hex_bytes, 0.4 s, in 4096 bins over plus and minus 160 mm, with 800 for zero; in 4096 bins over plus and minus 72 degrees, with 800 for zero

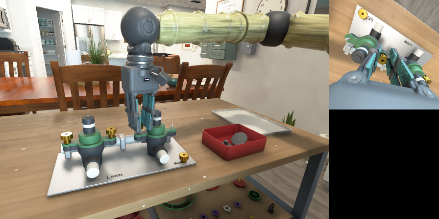R -57 186 456, 0 100 0, -82 0 -58, 23. Camera 1105, 1 31 95, 100 -4 0

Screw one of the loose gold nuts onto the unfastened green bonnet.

7FB82D8038018019D4D41
